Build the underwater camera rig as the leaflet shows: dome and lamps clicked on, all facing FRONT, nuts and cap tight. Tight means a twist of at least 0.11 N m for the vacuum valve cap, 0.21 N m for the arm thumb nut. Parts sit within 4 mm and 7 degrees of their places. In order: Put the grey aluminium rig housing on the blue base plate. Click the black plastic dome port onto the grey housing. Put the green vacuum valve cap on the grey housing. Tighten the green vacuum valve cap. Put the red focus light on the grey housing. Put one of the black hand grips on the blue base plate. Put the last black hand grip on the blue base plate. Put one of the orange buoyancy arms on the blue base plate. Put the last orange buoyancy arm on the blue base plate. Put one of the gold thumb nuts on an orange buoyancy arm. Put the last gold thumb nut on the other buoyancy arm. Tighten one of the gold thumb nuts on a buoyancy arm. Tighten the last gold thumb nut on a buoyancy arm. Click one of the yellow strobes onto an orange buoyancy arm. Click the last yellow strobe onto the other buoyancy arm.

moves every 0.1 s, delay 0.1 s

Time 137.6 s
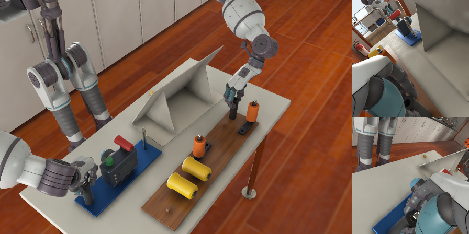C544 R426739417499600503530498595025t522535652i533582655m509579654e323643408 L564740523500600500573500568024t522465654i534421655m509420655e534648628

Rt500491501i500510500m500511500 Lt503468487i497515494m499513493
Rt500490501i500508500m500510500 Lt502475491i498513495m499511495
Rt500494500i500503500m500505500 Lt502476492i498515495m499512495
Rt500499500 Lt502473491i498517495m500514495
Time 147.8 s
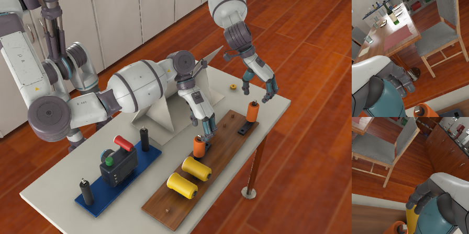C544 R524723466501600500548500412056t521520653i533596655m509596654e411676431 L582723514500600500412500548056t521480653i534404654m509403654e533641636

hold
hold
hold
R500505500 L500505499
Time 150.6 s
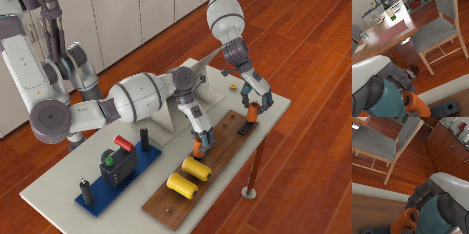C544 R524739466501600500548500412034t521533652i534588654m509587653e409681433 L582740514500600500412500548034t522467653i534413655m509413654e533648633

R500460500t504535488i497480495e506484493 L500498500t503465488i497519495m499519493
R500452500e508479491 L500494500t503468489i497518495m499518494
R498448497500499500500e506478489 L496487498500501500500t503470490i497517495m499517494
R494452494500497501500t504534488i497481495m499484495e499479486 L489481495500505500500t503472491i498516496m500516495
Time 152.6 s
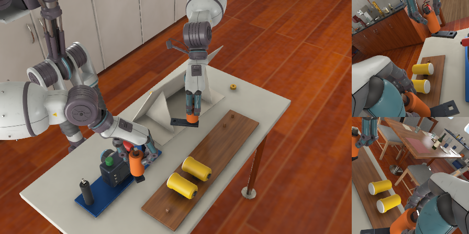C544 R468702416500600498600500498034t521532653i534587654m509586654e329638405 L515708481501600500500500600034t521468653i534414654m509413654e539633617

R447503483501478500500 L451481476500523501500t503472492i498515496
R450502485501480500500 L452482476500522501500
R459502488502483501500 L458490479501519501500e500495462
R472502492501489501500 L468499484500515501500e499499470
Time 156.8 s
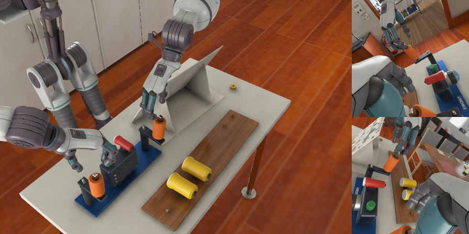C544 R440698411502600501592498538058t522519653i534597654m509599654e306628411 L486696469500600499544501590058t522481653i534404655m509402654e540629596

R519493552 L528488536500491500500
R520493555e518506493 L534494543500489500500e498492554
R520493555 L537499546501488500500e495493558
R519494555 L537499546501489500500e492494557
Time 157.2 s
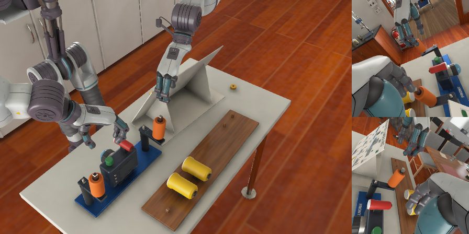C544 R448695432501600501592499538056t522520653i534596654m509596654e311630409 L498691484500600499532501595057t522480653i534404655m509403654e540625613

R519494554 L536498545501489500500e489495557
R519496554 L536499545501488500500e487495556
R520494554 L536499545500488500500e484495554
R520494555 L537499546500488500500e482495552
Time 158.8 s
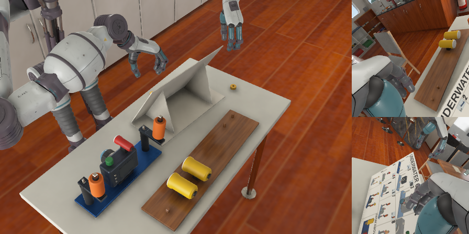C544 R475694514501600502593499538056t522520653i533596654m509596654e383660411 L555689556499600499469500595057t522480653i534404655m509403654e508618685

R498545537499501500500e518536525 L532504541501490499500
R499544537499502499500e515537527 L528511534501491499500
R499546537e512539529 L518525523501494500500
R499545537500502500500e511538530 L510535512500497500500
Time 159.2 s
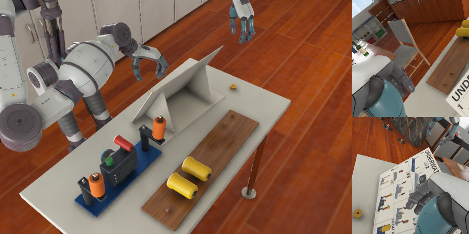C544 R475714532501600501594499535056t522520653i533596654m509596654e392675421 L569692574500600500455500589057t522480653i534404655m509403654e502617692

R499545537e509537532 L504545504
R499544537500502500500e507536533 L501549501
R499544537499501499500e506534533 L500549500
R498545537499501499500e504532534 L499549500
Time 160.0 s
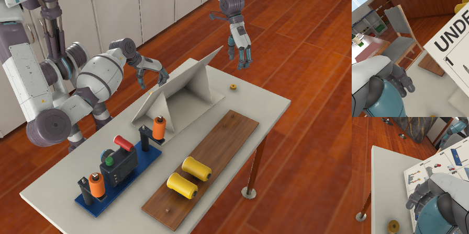C544 R475746559500600500595500531056t522520653i533596654m509596654e398702447 L571727576499600500453500588056t522480653i534404655m509403654e508623686

R500508506500500500500 L499546500e513511484
L499541500
L500529500
L500519501
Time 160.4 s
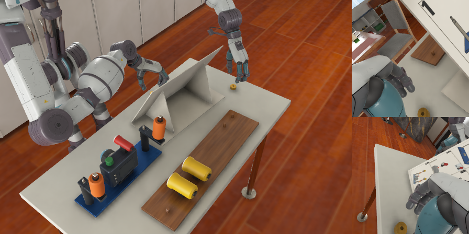C544 R475751563500600499595500531056t522520653i533596654m509596654e398705451 L571746575499600500453500588056t522480653i534404655m509403654e513628679

L500509501
hold
hold
R500500500
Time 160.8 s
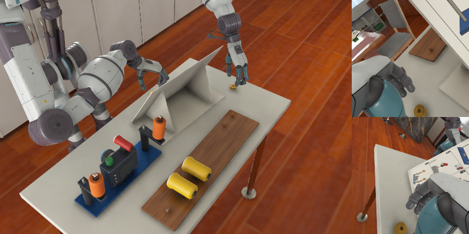C544 R475751563500600500595500531056t522520653i533596654m509596654e398705451 L571751575500600500453500588056t522480653i534404655m509403654e514630678

hold
R500502500t500503500i500497500m500497500 L500501500t500497500i500504500m500503500
R500505500t500505500i500495500m500495500 L500504500t500495500i500505500m500505500
R500508500 L500507499i500505500
R500509500t500504500i500495500m500496500 L500508499t500496500i500504500m500505500
R500508500t500499500i500501500m500501500 L500507499t500501500i500501500m500500501
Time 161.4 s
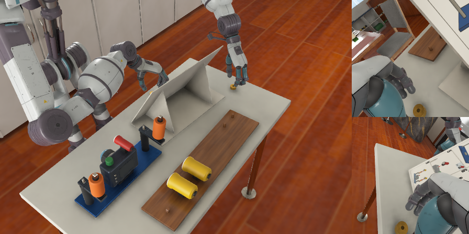C544 R475753563500600500595500531048t522523653i533592655m509592654e397706451 L571752575500600500453500588048t522477653i534408655m509408654e514630677

R500505500t500508499i500496499m500496499 L500504500t500492499i500505499m500504499
R500506500t499500500i500499500m500499500 L501506500t499500500i500501500m500501500
R500510500t500502500m500499500 L501510500t500498500i500501500m500502499
R500516500t501512498i499494499m500494499 L500516500i500498501m500500501
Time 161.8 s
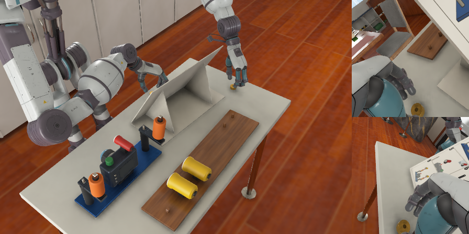C544 R475755563500600500595500531041t522528653i533589654m509589654e396706451 L571754575500600500453500588040t522472653i534412654m509411654e515631676

R500518499t500500501i500500501m500500501e496502501 L500518500i500499500
R500516499t500505500i500497500m500497500 L500515500
R501510500t499493501i501503501m500503501 L500509500
R500505500 L500504500
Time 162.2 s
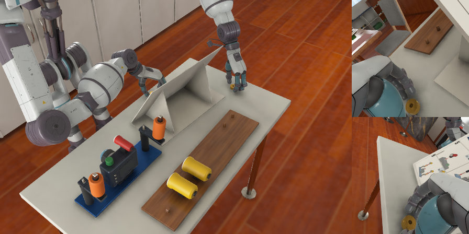C544 R475762562500600499595500531036t522531653i533588655m509588654e395707452 L571761575500600500453500588042t521473653i534411655m509411655e517634673

hold
Rt500495500i500503500
Rt500495501i500503500 Lm500500499
Ri500504500
Rt500498501i500500501m500499500 Lt500499500i500501500m500503499
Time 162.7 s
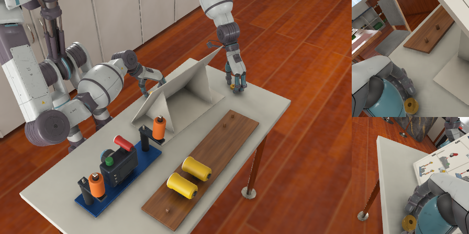C544 R475762562501600500595499531039t521529653i533587654m509589654e394707452 L571762575500600500453500588042t521473653i534411654m509411655e517634673

Rt500503500i500495500m500495500 Lt500496500i500505500m500506500
Rt500507500i500491500m500492500 Lt500492500i500508500m500509500
Rt500510500i500489500m500490500 Lt500489500i500511500m500509500
Rt501514497i499494498m500495498 Li500505500m500504500
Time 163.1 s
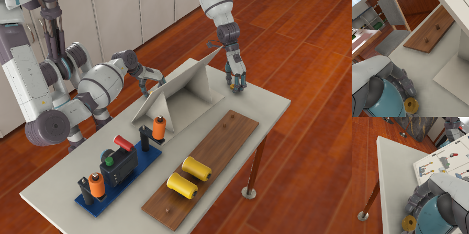C544 R475762563501600500595500531038t521529653i533588655m509586654e394707452 L571762575500600500453500588037t522472653i534414655m509415654e517634673

Rt503530491i499488496m500489495 Lt500497500i500504500m500503500
R502504500t505541485i498483494m499484493 Lt500496499i499503499m500503499
Rt504535487i498482495m499484494 Lt501482494i499510497m499510496
Lt503469488i498515494m499515493
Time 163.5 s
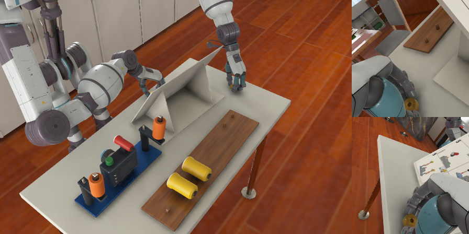C544 R474762562500600500595500531019t522540652i534579653m509579653e395707452 L571762575500600500453500588023t522464653i534421655m509421654e517634673

L500496500i498515495
R500502500t503531488i498485495 L500489499t502476492i498512496m499514495
Rt503528489i498487495m500487494 L500478495t502481495i498510498m499512496
Rt502525491i498488496m500488495 L500468490500501500500t501482495
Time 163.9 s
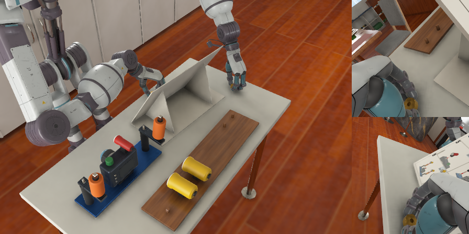C544 R475762563500600500595500531017t522540652i534577654m508578653e394708452 L571761575500600500453500588019t522461652i534423654m509421654e516634674

Rt502522493i498489497m500489496 L500458483500503500500i499509498m500511496
Rt502521493i498490497m500490496 L499453478500504500500e500485503
Rt501520493 L498450473500505500500t502483495i499507498m500509497
R500501500t501519494i498491497m500491496 L499450472500505500500t501485496i499506498m500508497
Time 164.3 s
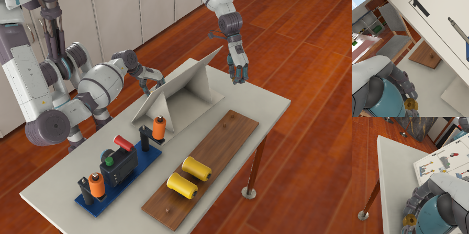C544 R475762563500600500595500531018t522539652i534578654m509578653e394708452 L571745569500600499456501590019t521463653i534424654m509422654e515629676

R500498500t501518494 L498450471500505501500t501487496i499505498m500507497
R500493499t501519494 L496451471500505501500t501489497i499504498
R498484494500498500500 L490457469500505500500t501490497m499506497
R494476486500495500500t501521493i498489496m500490496e500483479 L482465467500504500500t501488497i499505499m499507497
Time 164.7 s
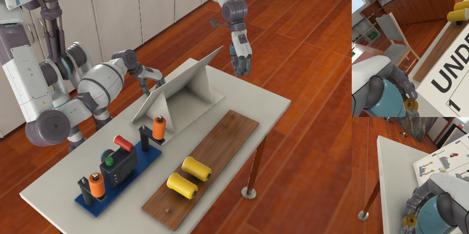C544 R475761562500600500595500531018t522539652i534578654m509578653e394708452 L570725558500600499462501593020t521463653i534424654m509422654e516625676

R488472474500491500500e495472465 L471476464500503501500t501483495i499507498m499509496
R482472464501488500500e489463454 L464482461500503501500t502479494i499509498m500511496
R479474456501485501500t501522493m499489496e482455447 L459487461501503500500e512499482
R478474453500484501500t501523492e478450447 L458488460500503500500t502479494i498509497m500512496e514500480
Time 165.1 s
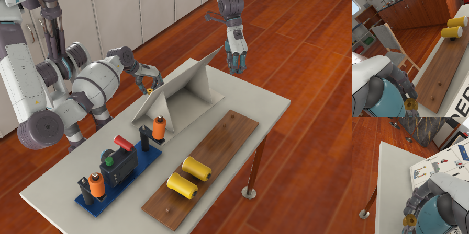C544 R471752555501600499592499539018t522539652i534578654m509578653e392698440 L561714546500600499467501594020t521463653i534424654m508422654e519624672

R478473452500484501500e476444449 L459486460500503500500t502481494i498509497m499512496e514500478
R477474453501484501500e474441452 L458488461500503501500t501483495i498508497m499511496e515503475
R477475453501483501500e472438456 L459488462500503500500t501484496i499507498m499510496e515503472
R477474452500483501500e471435461 L459488461500503500500t501485496i499506498m500509496e516503470
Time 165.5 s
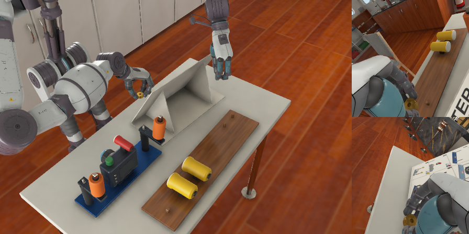C544 R461741535501600499580499560018t522539652i534578654m508578653e382677419 L542708528500600500471500596019t522463653i533424654m509422655e525624662

R477474452500484501500e470434466 L459487461499503500500t501486496e516503466
R477474452501484502500e469434471 L458488461500503501500t501487497i499505499m500508497
R477474452501483502500e468436477 L458488461500503500500
R478473452500483502500e466440483 L459486460500503500500
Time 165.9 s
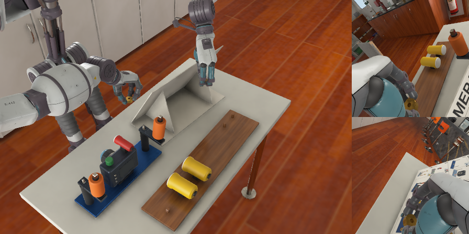C544 R452731516502600499564499577018t522539652i534578654m508578653e369652405 L526704512500600500475500597020t521463653i534424654m509422654e531626649

R478474452500484502500e463448489 L459486461499503500500t501488497m499507497
R478474452500484502500e460458493 L459487461499503500500t501489497i499504498
R478474452500484502500e458468497 L457489462500503500500t501490498i500503499m500506498
R477475452500483501500e458477500 L457490462t501491498
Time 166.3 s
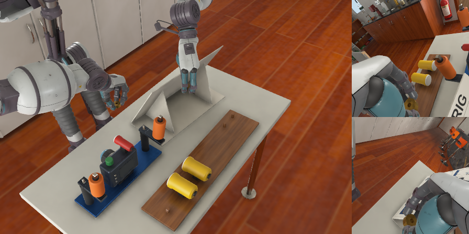C544 R444721499502600500547500588018t522539652i534578654m508578653e353631400 L511699498500600500478500598020t521463653i533424655m509422654e537627631

R478476451500483501500e461483503 L457493463500502500500t501489497i500504499
R479480451500483502500e467487503 L455500467i499504499m499507497
R484487450500484502500e476489503 L454505473t500490497m499506497
R488497448500484502500 L453510481499501500500
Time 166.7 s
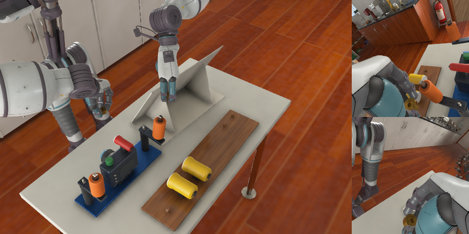C544 R434711477502600500523500597018t522539652i534578654m508578653e336623401 L492696482500600500481500598020t522463653i534424654m509422655e540629609

R491507446500484502500 L455516494499503500500t500489497m500507497
R493513445499483501500 L459521504500504500500t501486496i499506498m500508497
R495516444499483501500 L470529509500504500500t501483496i499507498m500509497e495522491
R496517444499483501500 L482537507500504500500e495523497
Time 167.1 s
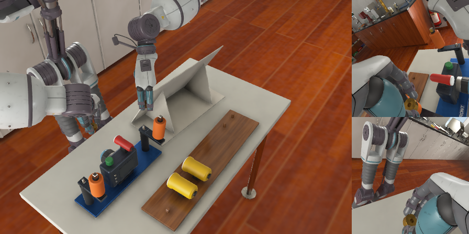C544 R429712456502600501501499600018t522539652i534578654m508578653e331623402 L474702478500600500484500599020t522463653i534424654m509422654e539636596

R496517444499484502500 L496542502t501483495m499510496e495524502
R495517444499484501500 L505543497t501485496m499510496e495523503
R495516446498485501500 L508533495t501487496i499505498m499508496
R496514452498486501500e516500498 L506521497t501489497m500508497
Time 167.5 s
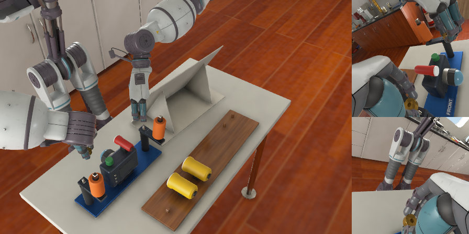C544 R428717437501600501481499598018t522539652i534578654m508578653e335624401 L470715479500600500488500599020t522463653i534424654m509422654e537646595

R497511465498489501500e514499498 L502509499i499504499
R498506478499493501500t501522493i498488496m500489495 Lt501487497i499505499
R498504490 L500501501t501485496i499506499m499509497
hold
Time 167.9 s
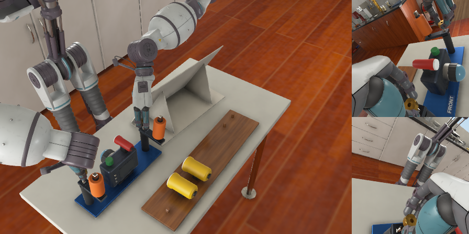C544 R426722419501600501464500593018t522539652i534578654m508578653e339624401 L472723478500600500488500599020t522463653i534423654m509422654e536649596

Lt500487496i499505498
Lt500488497m500507497
Lt500489497i499504498
R500500500
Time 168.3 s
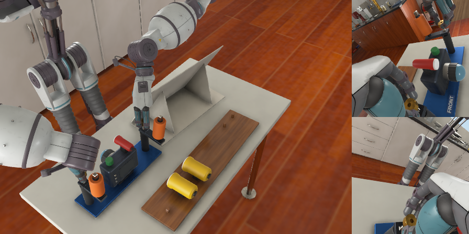C544 R426723418500600500463500593018t521539652i534577654m508578653e340624401 L472723478500600500488500599020t522463653i534424654m509422654e536649596

R500502499t500521493 L499501500t501487497i499505499m500508497
R499504498 L499502500499500500500t501485496i499506499m500509497
R499505498501500499500 L499504500t501484495m499509496
R499505498 L499505500t501484496m499509496
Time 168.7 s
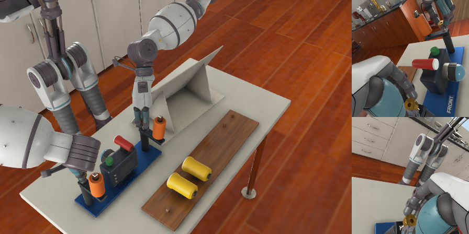C544 R426724418500600500463500593018t521539652i534577653m508578653e340625401 L472724478500600500488500599020t522463653i533424654m509422654e536649596

R500506499 L499506500t501486496i499505498
R500508500 L500508500t500488497m500508497
R500510500 L500509500
R500509500 L500508500t500487497
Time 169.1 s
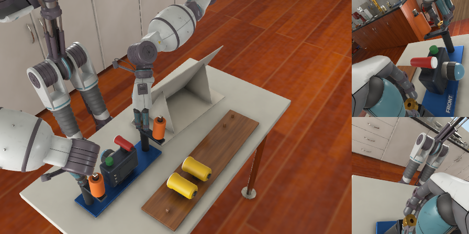C544 R426726417501600501463500593018t521539652i534577653m508578653e340626401 L471726478500600499488501599020t522463653i533424654m508422654e535651596

R500506500 L500505500t501486496
R500502500 L500502501
R500502500
Lm500509496
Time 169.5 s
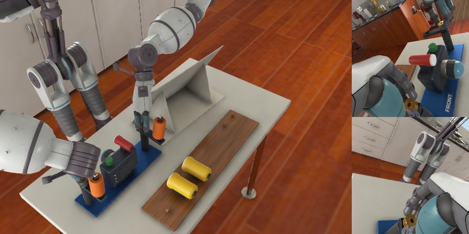C544 R426729417501600501463500593018t521539652i534577653m508578653e341627401 L471728478500600499488501599020t521463653i533424654m509422654e535652596

Rt501522493 Lt501485496i499507498m500510496
hold
Lt501484496m499511496
R501502502 L500501500500501500500
R501502503499503500500 L501501500501504500500
R501502503499511500500 L501501500501511500500
R501502503499521500500e485498502 L501501500501520500500t501485496i499506499m500510496e508475497
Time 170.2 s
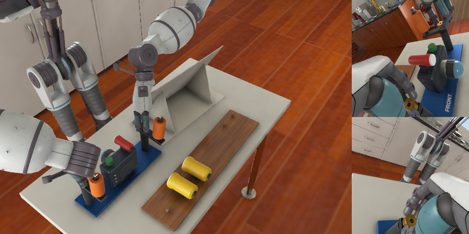C544 R426729417501600500464500593018t522539653i534577653m508577653e341627401 L471728478500600499490501599020t522463653i533424654m509422654e535652596

R501502502500529500500 L500501501500529500500
R501502502501534500500t500524492m500491497 L500501501500534500500t500486496m500509496
R501502502501535499500 L500501501501535501500t500488497i500504499m500508497
R501502502500531499500 L501501500501531501500t500489497
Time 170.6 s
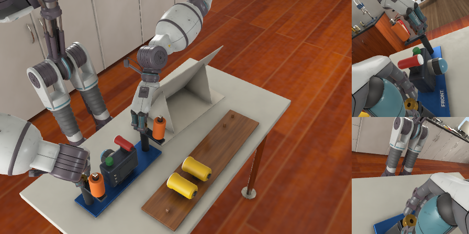C544 R426729418500600499499501600018t522538653i534577653m508577652e332626402 L471728478501600499525500597020t521463653i533424655m509422654e538639594

R501502502500526499500e476496506 L501501500501526501500t501490498i500503499m499507498
R502502501501524499500 L501501500501524501500
R502502501501524499500t500523492i498490497m500492497 L502501500501523500500i499502499e498493486
R502502501500527499500 L501502500501526500500t501490497m500507497e498526500
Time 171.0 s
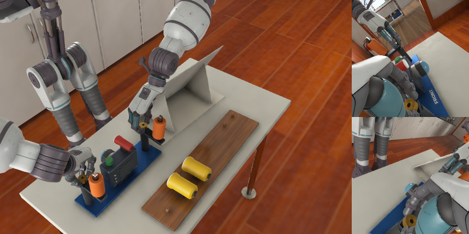C544 R426729418500600499537501593018t521538653i534576653m508577653e322625405 L471728478501600500561500580020t521464653i534424655m508422654e539622584

R502502501500529499500 L501502500500529501500e496550507
R502502501500531499500 L501501500500531501500e493552502
R502502501500531499500 L501501500501531501500t500486496i500504499m500507497
R502502500500532498500 L500501499501531500500t500482495i499507498m500510496
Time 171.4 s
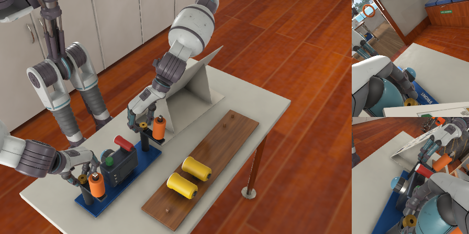C544 R426729418499600499566501575018t521538653i534576653m509577653e312624408 L472728478501600499583500556020t522464653i533424654m509423654e538636584

R501502500500532498500 L500501499501532500500t501480495i499508498m500511496
R501502500500531499500 L500501500501531500500t501480494
R502502500500529499500 L500501500501529500500e492502471
R502502500500522499500 L500501499501522500500t500482495i499505498m499510496
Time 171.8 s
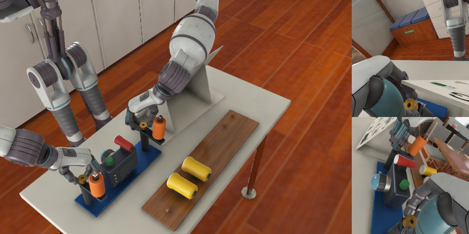C544 R426729418500600500594501535018t521538652i534576653m509577653e303622412 L472728478500600499600500510019t522463653i534425654m509423654e534642576

R502502500500512499500 L500501499501512500500t500484496i499504499m499509497
Lt500486496i499504499m499508497
R502502499 Lt500486496i499503499m500507497
Lt500487497
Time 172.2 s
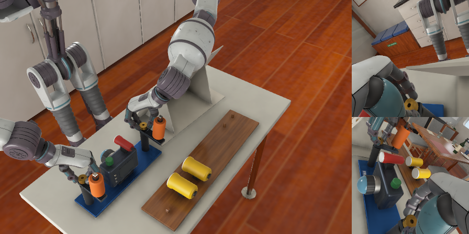C544 R426729418500600500599500515018t520538652i534576653m509577653e300622414 L472728478499600499599500490020t522464653i533424654m508423654e533642570

Rt501519494i498492497m500493497 Lt500490498i500502499m500505498
R502501499500499499500t500507498i499497499m500497499 L500500500t500496499i500501500m500502499
R502499499500498499500t500499500i500501500m500501500 L500499500500498500500t500500499i500500501m499500500
R502499499500498500500 L500499500500497500500t500501500i500499500m500499500
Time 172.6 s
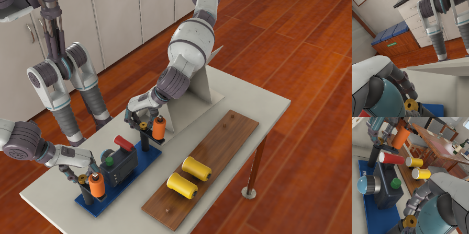C544 R426729418501600500599499516019t521537653i534576653m509577653e300622414 L472728478500600500599500490021t522465653i534424654m509423654e533642570

R501499499500497500500i500501500m500501500 L500499500500496500500i500499500m500499500
R501500500499489500500t499500500i500501500m500501500 L500500500500490500500i500498500m500499500
R500500500500480500500t499499500i500502500m500502500 L500500500500481500500t500502500i500497500m500497500
R501500500500473500500m500502500 L500500500500473500500t500503500i500497500m500497500e507495524
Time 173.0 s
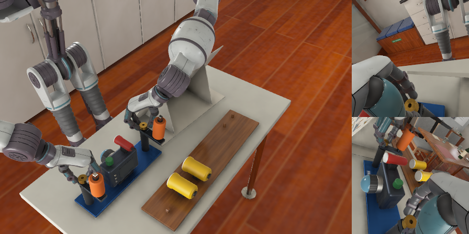C544 R426728418501600499596500527023t521535653i534578653m509579653e301622413 L472728478500600500600500501024t522466653i534422655m509421654e533642572

R501499500500469500500 L501500500500469500500
R501500500500467500500i500499500e524501489 L501500500500467500500t500501500i500496500m500498500
R501500500501467501500t500501499i500499500 L500501501499467501500t500499500
R501500500501468501500 L500500501499468501500e507486523
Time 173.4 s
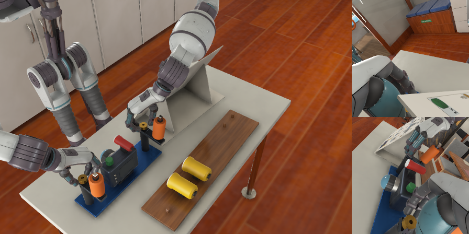C544 R426728418501600499580500560026t520533653i534579653m509580653e307623410 L472728478501600501593499537030t522469653i534419655m509418654e536640581

R501501500501469501500 L500500501499469500500
R500500500500469501500 L500500501499470500500e503497519
R501500500500469501500t500501500 L499499500499470500500e498524528
R500500501500468501500 L499501501499469501500e494541531
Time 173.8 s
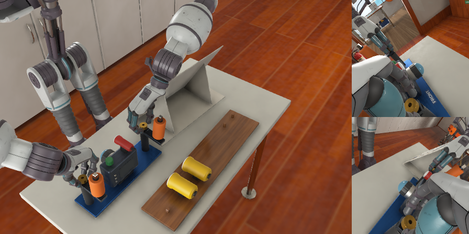C544 R426728418502600500548500588025t520534652i534579654m509580653e318624406 L472728478501600501569499573031t522468653i534417655m509417654e538635589

R501500501500467502500 L500501501499467500500
R501500500500465502500e537501491 L501500500499465499500
R501500500500463501500 L500499499499463499500
R501500500500466501500 L500500499499465499500
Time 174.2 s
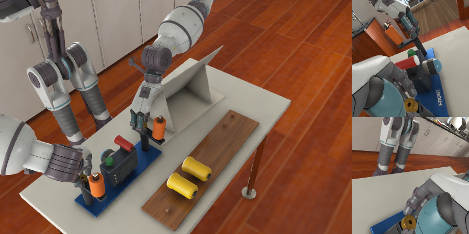C544 R426728418501600500498500600026t521533652i534579653m509580653e330626403 L472728478499600501524499597031t522468653i534417655m509417654e536650599

R500500500499471501500 L500500500499470499500
R500500500499480501500 L500499500499480499500
L500500500
hold
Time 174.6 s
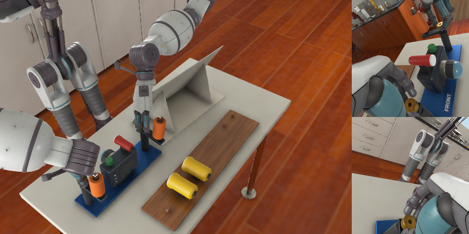C544 R426728418502600500463501593025t520534652i534579654m509580653e340627401 L472728478499600500488500599031t522468653i534417655m509417654e531663601

hold
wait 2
Rt501499501i500503501m500502502 Lt499499500i500501500
R499501500500502501500m500499502e501497500 L500501500500502500500t499495500i500504500m501504500
Rm500497501 L500501500500503500500t500494500i500505500m501505500
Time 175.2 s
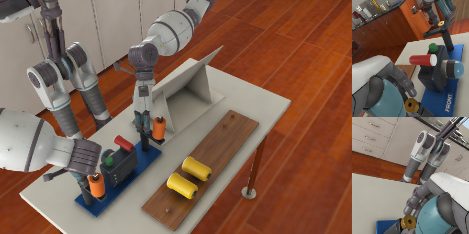C544 R426728418501600500463501593026t520534653i534580654m509581653e341627401 L472728478500600500488500599030t522468653i534417655m509417654e531663601

R500500500500503500500t501501500i499500500m500499500 Li500505500m500505500
Rt501516496i499492498m500494497 L500501500500502500500t501495498i500502499m500502499
R500500500500504500500t500502500i500499500m500498500 L500500500500504500500t502483495i499506498m499507497
R500500500500511500500t500499500i500497500 L500500500500512500500t503473490i498511496m499512494
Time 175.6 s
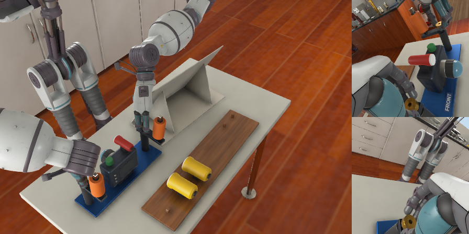C544 R426728418500600500466500594026t521534653i534582654m509579655e341626401 L472728478500600500491500600023t521464654i534422655m509420655e531662601

R500500500500520500500t501510498i499497499m500497499 L500500500500520500500t502477493i498509497m499510496
R499500500500529499500t503525492i498489497m500490495 L499500500501529500500t501475491i498510496m499511495
R499500500500534499500t505537485i498484494m499485492e468497506 L499500500501534500500t501473490i498512496m500513495e514459487
R499500500501536499500t505533487i498485495m499488494 L500500500500536500500
